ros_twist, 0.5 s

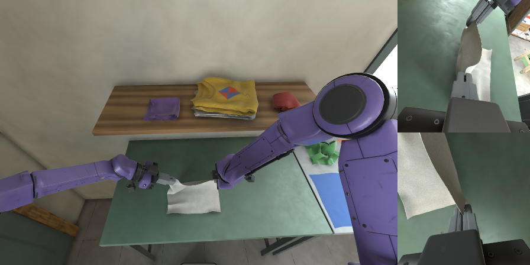R 468 -80 86, 32 13 -94, 95 3 32, 5. L 456 110 97, 2 -84 -55, -99 -10 12, 2. Base. Head 0 48. Camera 129 0 753, 67 0 -74, 0 -100 0

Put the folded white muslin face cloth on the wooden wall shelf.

right_twist: {linear: {x: 0.011, y: 0.002, z: -0.008}, angular: {x: 0.00, y: -0.02, z: 0.00}}
right_gripper: {position: 0.000}
left_twist: {linear: {x: 0.010, y: -0.001, z: -0.010}, angular: {x: 0.00, y: 0.00, z: 0.00}}
left_gripper: {position: 0.000}
cmd_vel: {linear: {x: 0.000, y: 0.000}, angular: {z: 0.000}}
head: {pan: 0.00, tilt: 0.00}
